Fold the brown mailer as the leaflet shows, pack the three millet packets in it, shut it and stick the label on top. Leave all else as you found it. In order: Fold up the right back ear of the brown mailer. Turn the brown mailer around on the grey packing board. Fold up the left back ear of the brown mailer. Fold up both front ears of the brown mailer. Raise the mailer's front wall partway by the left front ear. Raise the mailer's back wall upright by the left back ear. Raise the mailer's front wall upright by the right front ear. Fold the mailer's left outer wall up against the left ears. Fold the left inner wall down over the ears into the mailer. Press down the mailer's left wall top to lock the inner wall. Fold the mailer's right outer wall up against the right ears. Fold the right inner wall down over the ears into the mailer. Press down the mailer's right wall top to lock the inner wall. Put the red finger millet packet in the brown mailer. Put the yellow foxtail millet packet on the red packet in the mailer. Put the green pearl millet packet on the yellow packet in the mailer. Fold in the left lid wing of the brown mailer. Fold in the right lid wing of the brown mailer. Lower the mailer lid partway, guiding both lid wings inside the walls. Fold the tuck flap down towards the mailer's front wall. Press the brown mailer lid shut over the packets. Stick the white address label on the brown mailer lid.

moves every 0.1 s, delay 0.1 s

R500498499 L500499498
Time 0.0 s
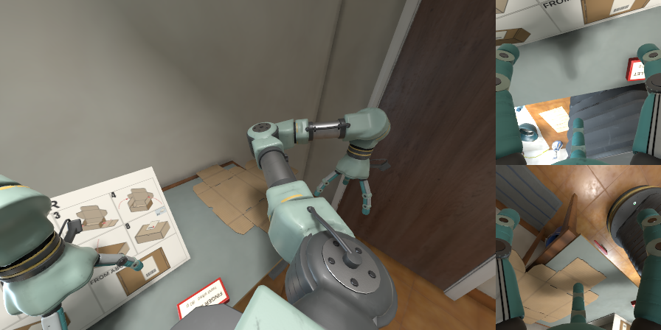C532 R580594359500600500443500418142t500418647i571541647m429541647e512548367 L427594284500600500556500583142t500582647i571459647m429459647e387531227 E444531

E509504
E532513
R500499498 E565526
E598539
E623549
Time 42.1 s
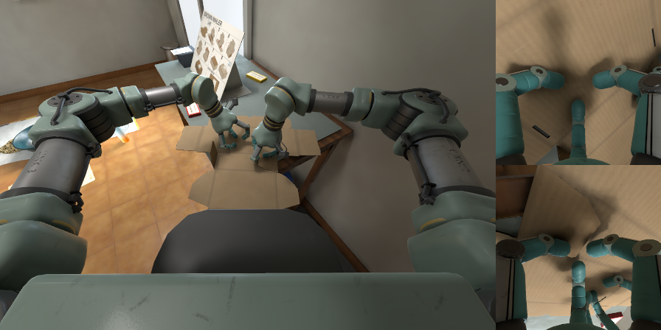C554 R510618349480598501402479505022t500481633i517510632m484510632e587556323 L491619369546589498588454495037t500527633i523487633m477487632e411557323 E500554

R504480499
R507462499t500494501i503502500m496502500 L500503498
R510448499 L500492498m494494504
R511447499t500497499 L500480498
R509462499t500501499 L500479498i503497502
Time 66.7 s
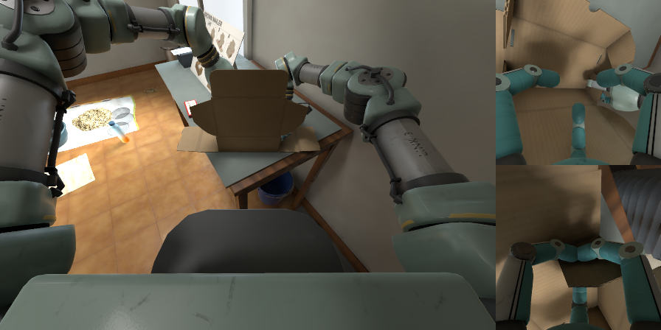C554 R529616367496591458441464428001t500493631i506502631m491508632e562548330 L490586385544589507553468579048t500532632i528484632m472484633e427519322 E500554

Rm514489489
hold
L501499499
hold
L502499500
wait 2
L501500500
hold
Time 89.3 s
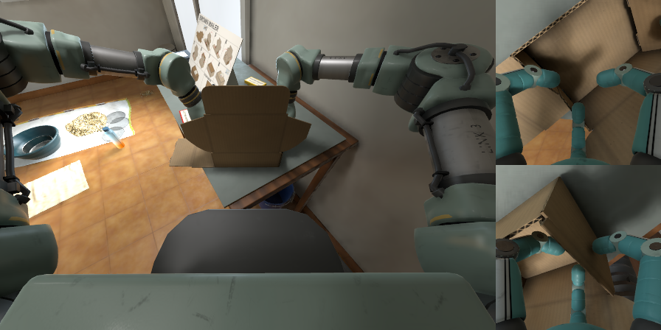C554 R524609358487598483550491414034t500475631i523513632m479512631e584538324 L477602357542591499591458497047t500532632i527484632m472484633e403523315 E500554

R502511498508501504500t500512495i487493492m513493492
R503508498506500503500t500512494i488493492m512494492 Lm501498501
Ri489493494m510497494
Rt500509495
R502505498499501500500i490493496m508499496
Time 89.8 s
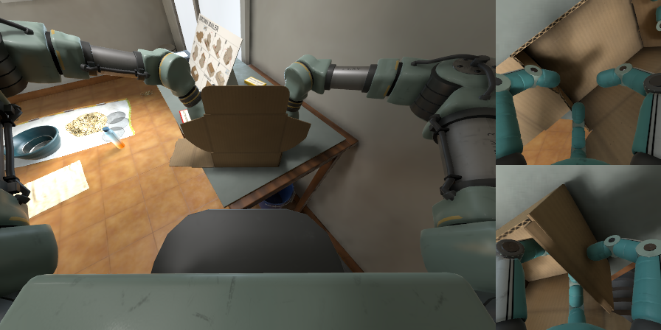C554 R524611359481598495550505414018t500481630i516510626m487503626e591540321 L477602358542591499591458497048t500532632i527484633m473484633e403523315 E500554

Li499499500
hold
hold
R502506497499500508500t500507496i491494497m506500497 Lm500498500
R502507497498501516500t500502499i496497501m501503501
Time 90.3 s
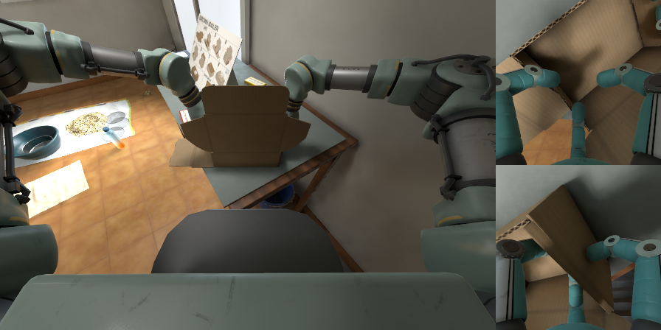C554 R524611359481598495550506413017t500482630i516510626m488503626e591540321 L477602358542591499591458497047t500532632i527484633m473484633e403523315 E500554

R502509498498501523500t500497502i501500505m494506505
R501510498497502524500t500502503i505503506m496507507
R501510498498501518500t500503502
R501507499498501510500t500505501m499504503
R501508499t500505500 Li499499501
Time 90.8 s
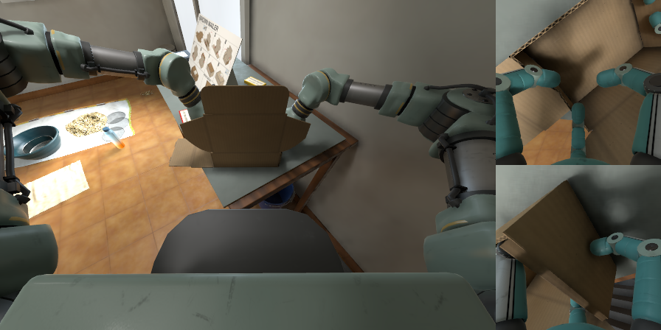C554 R523613358455589494546517413025t500482633i521513633m483508633e601551316 L477602358542591499591458497048t500532632i527484632m473484632e403523315 E500554

R501512498t500505500
R502513498m500501500
R502514498t500505499
R503515498i500499500
R503515498t500505499
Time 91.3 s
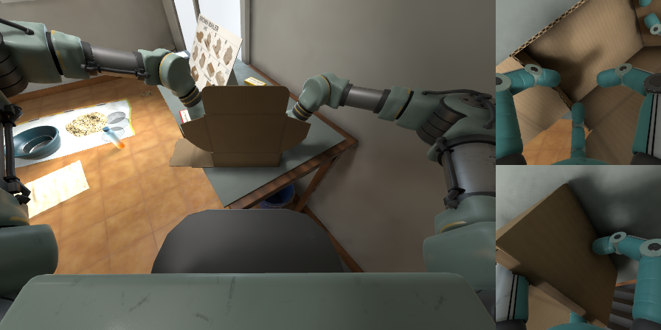C554 R523615359454588495546519413025t500485633i523514633m483510633e602553316 L477602358542591500591458497047t500532632i528485633m473484632e403523315 E500554

hold
Li498498500
Rt500504499 Lm499499501
Rt500505499
Li498498500
Rt500505499
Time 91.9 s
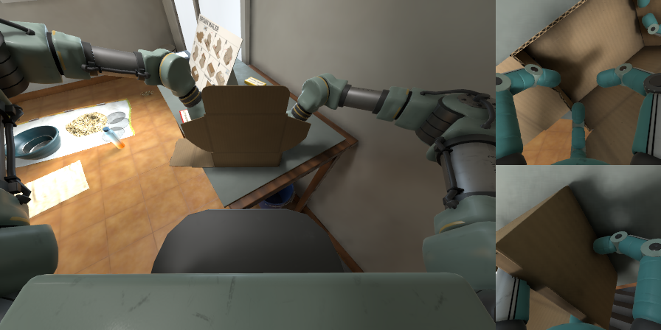C554 R523616360455589496546519413024t500487634i524515633m483510633e602553317 L478602358542591499591458497047t500532632i528485633m473484632e403523315 E500554

R503510496t500505499
R502506496t500505499
R501501496t500506499i500499500 Lm499498501
R501496496 Lm499498501
R501494496t500507498 Lm500498502
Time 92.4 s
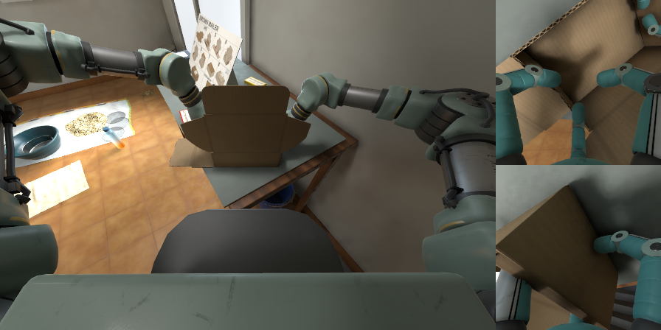C554 R522616359455589495546518413023t500490635i525515634m483510633e602553316 L477602358542591499591458497047t500532632i527485632m472484632e403523315 E500554

Rt500505496i493496497m505497497
Li499497501
Rt500505495i491495496m506496497
Rt500505496 Li500497501
hold
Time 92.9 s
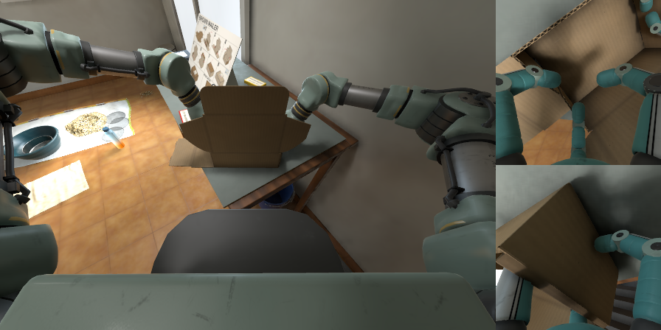C554 R522615358454589493546516413018t500492634i526515634m488507630e601553316 L477601357542591499591458497047t500532632i526484633m472485633e403523314 E500554

hold
Rm501500500 Li500498501
R501499499
R499502499 Lm500497500
R499505499 Li500498501
R498507499
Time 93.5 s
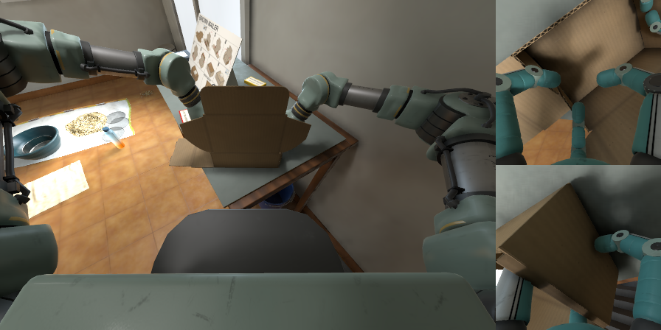C554 R522615358454589493545516412017t500492634i526515634m489506630e602553316 L477602357542591499591458497047t500532632i527484633m473484633e403523314 E500554

R498510499
R499512499 Li500498500
R499513499
R499514498 Li500499500m499499501
R499514498 Lm498499501
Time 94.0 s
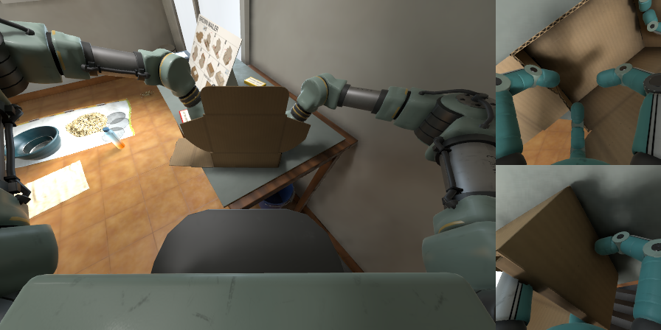C554 R522616359455589495546518413016t500493632i524516631m489506630e601554317 L477602358542591499591458497047t500532632i528484633m474483632e403523315 E500554

hold
hold
Rt500504498i492493499m502499499
Rt500502499i494494500m501500500 Lm497499501
hold
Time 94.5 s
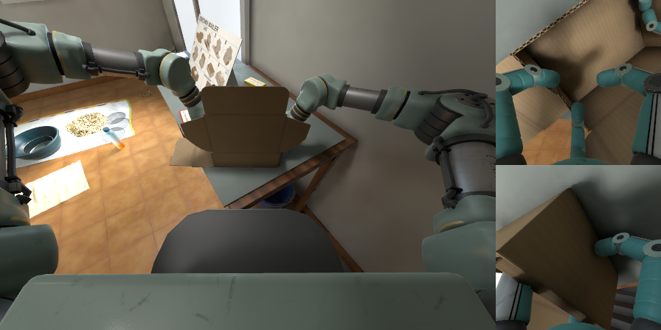C554 R522616360455589496546519413015t500494631i523516631m489506630e601553317 L477602358542591499591458497047t500532632i528484633m474484632e403524316 E500554

hold
R499511497t500501499m499500500
R499508497t500495500i493493500m498501501
R499506497t500490501i492493501m496502502
R499504498t500489501m496503502 Li500499501
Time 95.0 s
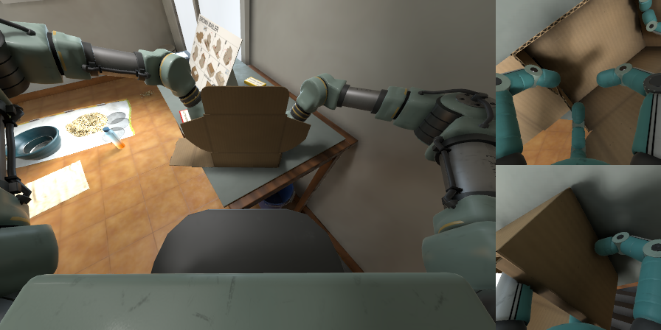C554 R522616359456589496546518413016t500493631i524516632m489506630e601553317 L477602358542591499591458497047t500532632i527484632m473485632e403524316 E500554

Rt500491501i490493501 Lm497498502
R497505499i489493500m498503501
R497508499t500502499i497498498m502500499
R497511499t500506498i494496496m506498498
R497514499t500509496i491494493m509496495
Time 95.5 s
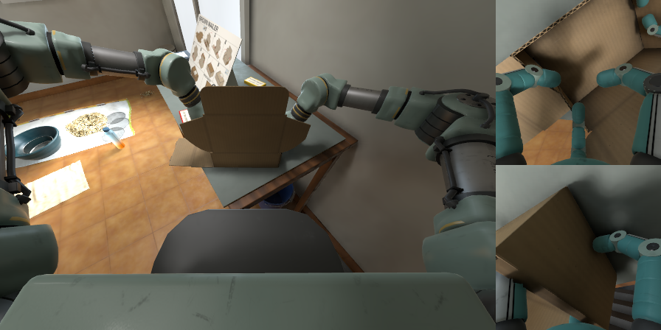C554 R522616359455589495545518413026t500482632i524514635m484508632e601553317 L477602358542591499591458497047t500532632i527484633m472484633e403523315 E500554

R498515498i489493494m509496495
R499516498t500504498i491494496m505498497 Lm498497501
R499517498t500500501i494495498m501500500
Rt500500501
hold
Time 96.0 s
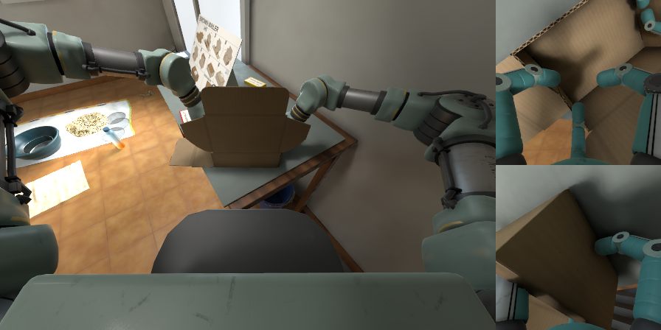C554 R522617360455589496545518413019t500488630i524516631m490505629e601554317 L477602358542591499591458497047t500532632i528484633m473484633e403524316 E500554

Li499498500
Lm497497502
hold
hold
hold
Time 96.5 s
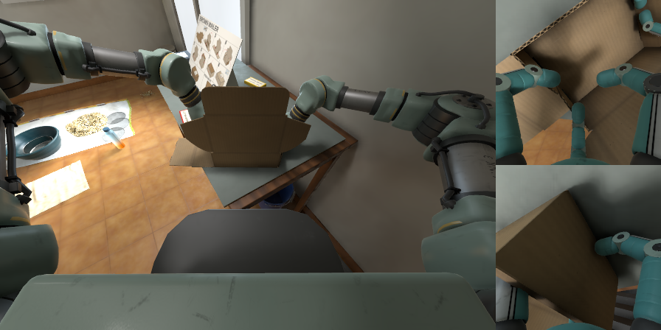C554 R522618360456590496546518413020t500487631i524516631m489505630e601554317 L477602358542591499591458497047t500532632i527484633m473484633e403524316 E500554

R500509497
R500503497
R501497497
R500492497
R500491498
R500493498
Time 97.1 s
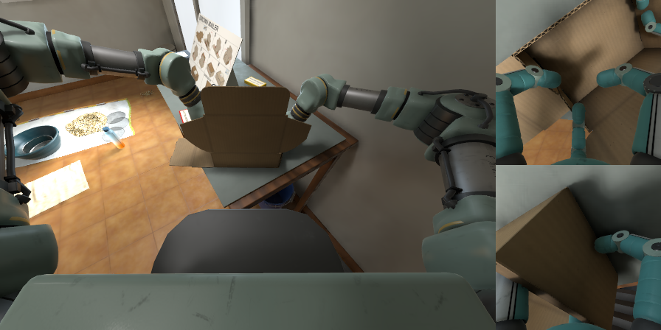C554 R522616358455589494546517413020t500487631i526515633m489505630e601554316 L477601358542591499591458497047t500532632i526484632m472484633e403523315 E500554

Lm499498501
Li501498500
Li501498501
Lm499498501
Li501498501
Lm500498501
Li502498501
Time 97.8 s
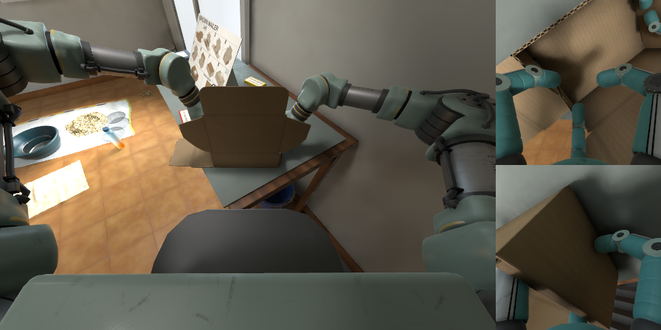C554 R522615358454589493545516412020t500487631i526515633m489505630e601553316 L477602357542591499591458497047t500532632i527484632m472484633e403523314 E500554

hold
R500499499
R499502499 Li501498502m500498502
R498505499
R498507500
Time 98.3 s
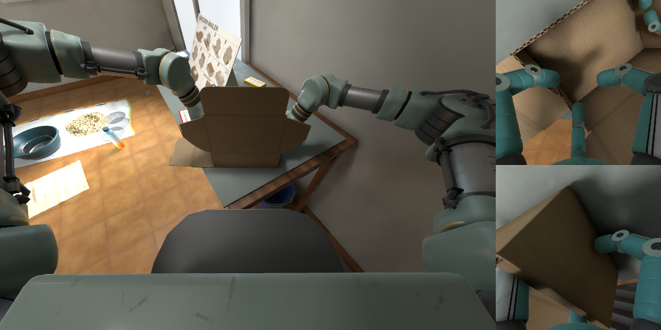C554 R522616358454588493545517412020t500487631i525515633m489505630e602554316 L477602357542591499591458497048t500532632i528484633m473484633e403523315 E500554

R498509499
R498511499
R498512499 Li500499500
R498513499 Lm498497501
R498513498
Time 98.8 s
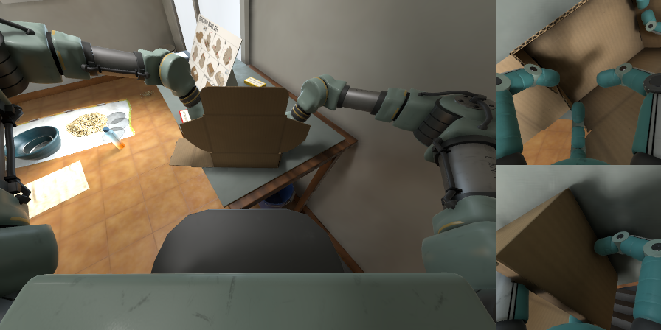C554 R522617359454589494545518413019t500487631i524515631m489505630e601554317 L477602358542591499591458497048t500532632i528484633m473484633e403523315 E500554

R498513498 Li499499500
hold
hold
Li499499500m498498500
hold
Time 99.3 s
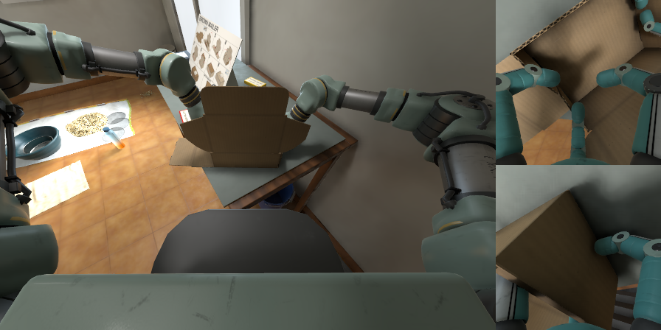C554 R522617359455589495545518413020t500487631i524515631m489505630e601554317 L477602358542591499591458497047t500532632i528484633m473484633e403524316 E500554

hold
Lm498498501
R499510498
R499509498
R499507498
R499505498 Li499498500
R498504498 Lm498498502
Li499498501
R499507498
R499510498
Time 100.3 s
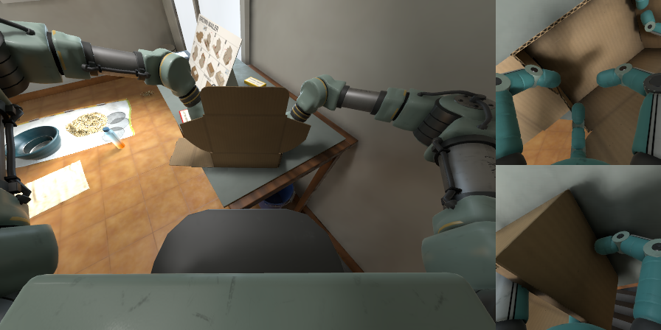C554 R522617359455589495545518413020t500487631i525515632m489505630e601554317 L477602358542591499591458497047t500532632i527484632m472484632e403523315 E500554

R499513498
R499516498
R499517498
R499518498m501501500
R499518497
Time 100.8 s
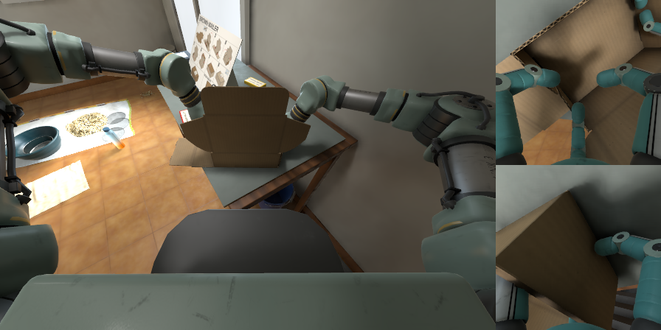C554 R522617360455589495545518413020t500487631i524516631m489505630e601555317 L477602358542591499591458497048t500532632i528484633m473484633e403524316 E500554

R499518497
R499518497
hold
Li499499500
hold
Lm498498501
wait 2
R502509494496501504500t500500499m501501500
R504502492496502504500t500496501i496495501m497503501
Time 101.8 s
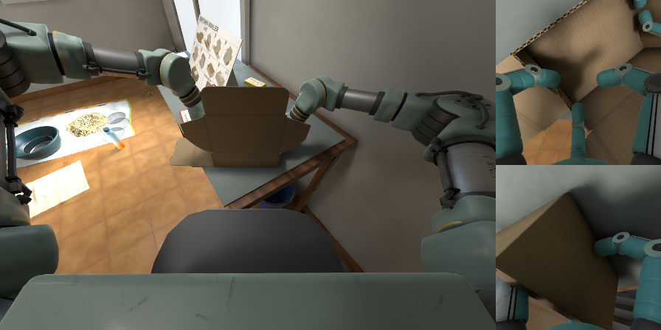C554 R522618360456590496545518413020t500487631i524516630m488505630e601554318 L477602358542591499591458497047t500532632i527484633m473484633e403524316 E500554

R504497492t500492502i496496502m493506502
R503493493497502503500t500491502i496497501m492507502
R503489495t500492501m492506501
R502485495500502501500i495499499m494505501
R502481490507501493500t500497499i495499499 Lm500498501
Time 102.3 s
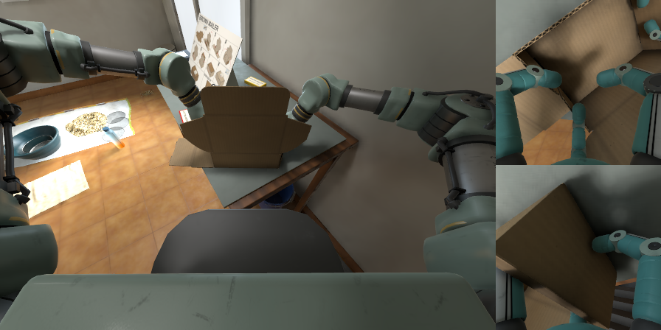C554 R523615357455589494544516412034t500475633i523513633m479512633e603553315 L477601357542591499591458497047t500532632i526485632m471484633e403523314 E500554

R500480484512500484500t500502499i498500499m500501500e495464502 Li501497500
R500482486511500481500t500506498i497498498m505497498 Li501497500m500498501
R499487491506500484500t500508498i496497498m507496497 Li501497501
R500493497502500490500t500509496i492495495m510494494 Lm500498501
Rt500510495i489494493m512494493
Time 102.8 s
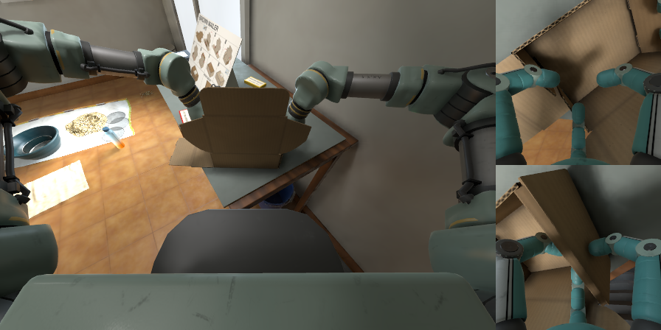C554 R524609353473596505547517413026t500479632i519511632m481510631e601541316 L477601357542591499591458497048t500532632i528484632m472484633e403523315 E500554

Rt500507496i488494492m509496495
Rt500506498i488494493m507498498 Li500498501m500499501
R499499499500500500500t500505498m507497496
Rt500506497i488494493m508496495 Lm501499501
Rt500506496i487493491m510495493
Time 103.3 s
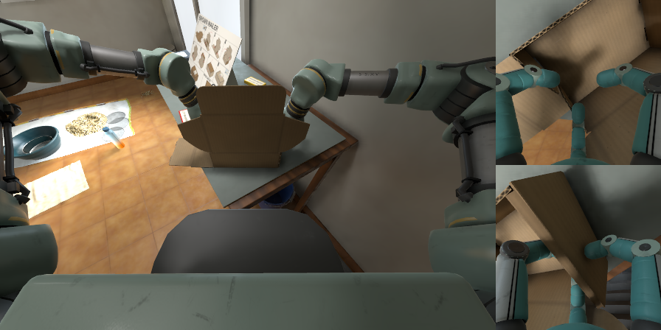C554 R524608353476597505547516413012t500487629i515508629m489505627e599539317 L477601357542591499591458497048t500532632i528484632m472484633e402523315 E500554

Rm509496494 Li499498502
Rt500509496i484491490m511496494
hold
L502499499498498499500t500496500i496502500m504502500
Rt500508495i483490489 L504488500496496499500
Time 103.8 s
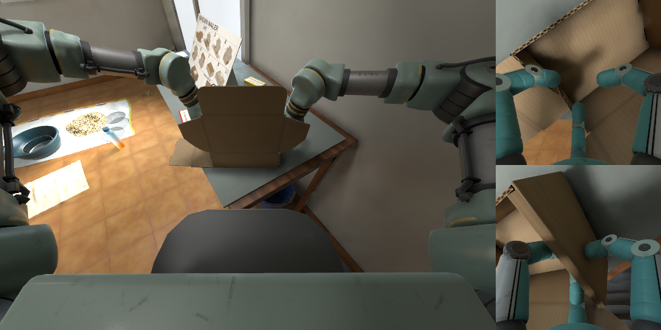C554 R524609353476597505547516413008t500490629i515509630m492502627e599539317 L477601357542591500591458497047t500532632i527484633m472484633e402523314 E500554

L511482502491489498500
L521482507484479498500t500496500i495503499m505503499
L532493508478471497500t500494501i495503500m505503500
L541506510475467497500t500495500e540513522
Ri484490487 L545519508479472498500t500496500i496503500m504503500
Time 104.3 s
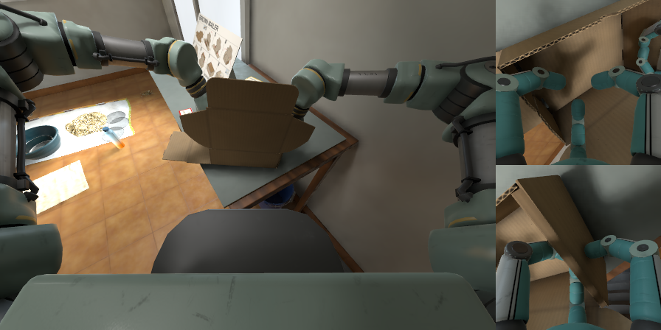C554 R524608353476597505548516413007t500490629i514509631m492502627e599539317 L485597359545589492586459529032t500524633i521488633m479488633e408522317 E500554

L546531505486482498500t500497500i496503500m505503500
L547537501492491496500t500497500i495503500
L548537499496497493500t500497500i495502500m505503500
L545531499497499490500t500496500i495503500m505503500
L537523499498500490500t500496500i495503500m505503500
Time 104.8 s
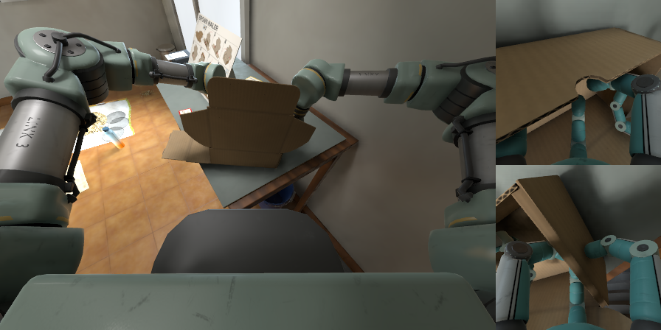C554 R524608353476597505547516413007t500490629i514509631m492502627e599539316 L506610361552584486576462553019t500519633i514491633m485492633e424533325 E500554

L529514499499500491500t500496500i495503500m505503500
L525508498t500495500i495503500m505503500
L521504498t500495500i496503500m505503500
L517503498t500495500i496502500m505503500
L512503498t500495500i496502500m505503499
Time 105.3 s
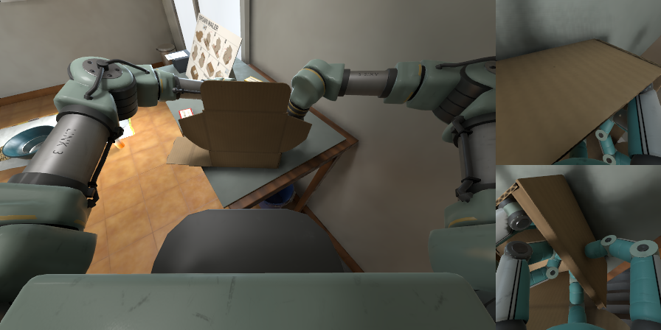C554 R524609353476597505547516413007t500490630i514509631m492502627e599539316 L518616361559579485572456554003t500512633i507496632m493496633e431544328 E500554

L508505498t500495500
L506506498t500495500
L504506497t500497498i495502497m506503496
L503505497t500493494i489506490m513507489
Lt500488490i483510484m519511482
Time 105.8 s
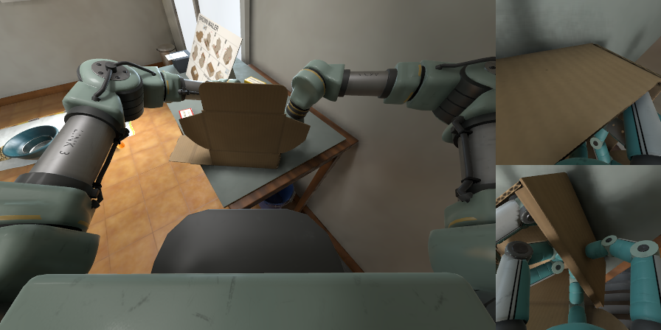C554 R524609353477597505547516413007t500490630i514510631m492501628e599539317 L521617362560579486571456554000t500507633i505497633m493496634e434545329 E500554

Lt500487490i482511483m520511481
Lm519511482
Rt500505496i487491491m507499495 L502504496i482510483
R498496498501503501500t500502498i495497497m503500498 L503504495499504500500t500487490m520511482
R498496497501506501500t500499500i501500500m499500500 L504504493499508500500
R498497497500506501500t500498500i501501500m498501500
R499496498t500499500i499499499m499500500 L504503494499505500500
R500491499500501504500t500498500i499499499m498501500
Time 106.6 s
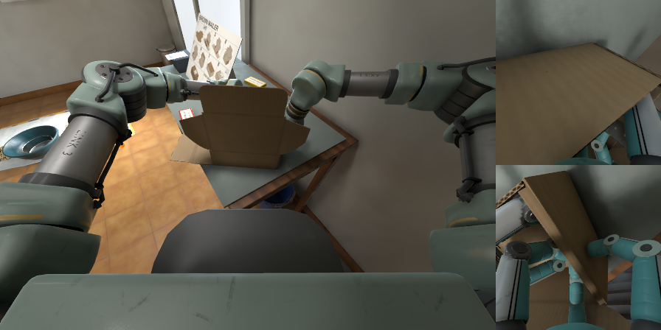C554 R524608352476597506543516411011t500489630i517511633m491502628e599539316 L521617361559579483574456551000t500507632i505498633m495498633e435546329 E500554

R500483499501500507500t500496500i501500498m496502500
R500476499501500504500t500491501i504501498m492506502
R499473498500500498500t500495502i502500499m495505503
R492474499499500493500
R484478500499500492500t500501502i498498501m500502503
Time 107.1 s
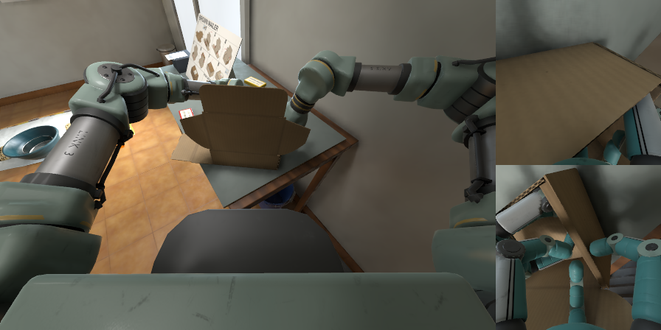C554 R524602352472596507541518411023t500482631i520512632m485506629e601537315 L521617361559579482575456550000t500507632i505498633m495498633e436546329 E500554

R482489500i497498501
R486500500500501497500i497498501
Ri496497500m501500501
R493503498t500500501i498499499m502499499
Rt500502499i496498497m505497497
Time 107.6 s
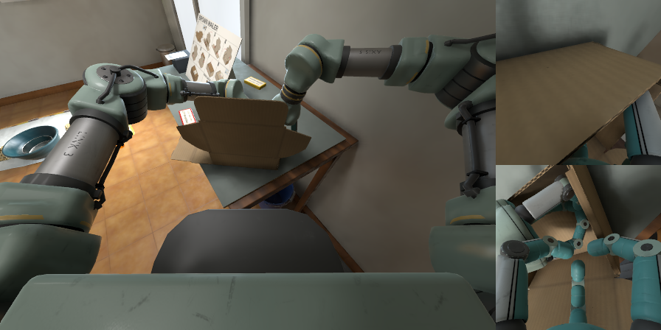C554 R519597353479598507540515410018t500485631i517510633m485508632e594532318 L521617361560578482574454549000t500507632i505498633m494498633e435547329 E500554

Rt500497501i498499500m500501500
R496502498t500496502m499501501
Rt500494503
R497503496497498499500t500498502m500500501
R499505493492499499500t500501500i497498498m504498498
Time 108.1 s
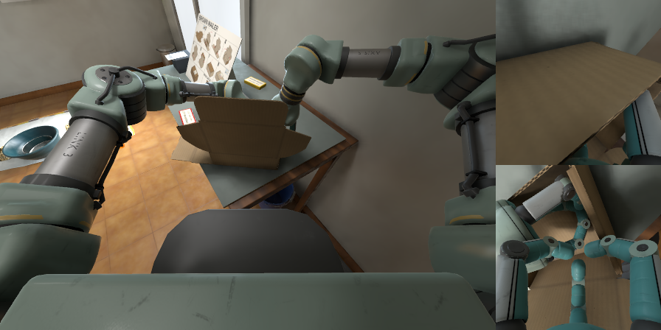C554 R519598353479598507540515410015t500486631i514508632m486508632e594532318 L521617361561577482574453549000t500507632i505498633m494498633e434547329 E500554

R499508492491499499500t500501501i498499500m502499500
R499511493493499499500t500502500i497498498m503498498
R499510495496499499500t500500501i499500501m500500501 L502503495498502503500
R498509497t500501500i498499499m502498499 L502502493498504503500
R498507497t500499501i501501501m499501501 L503501492498504503500
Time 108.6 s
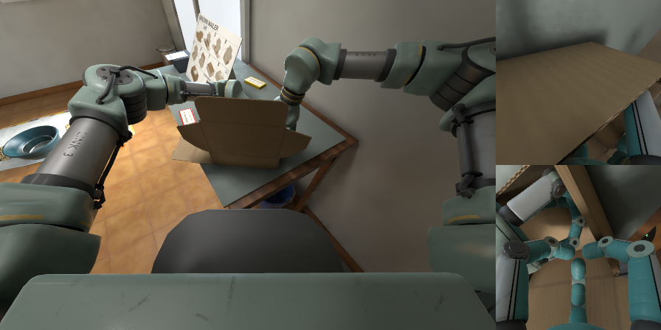C554 R519600351479598500539508408010t500487631i512507631m489507631e594534319 L521617361561577482574454549000t500507632i505498633m494498633e435547329 E500554

Ri501500501m499500501 L505501492
Rt500498502i502500502 L506501493
R498506498i502501503 L506501494499501502500
R498507498 L506501494
R498509498i502501503 L506501494
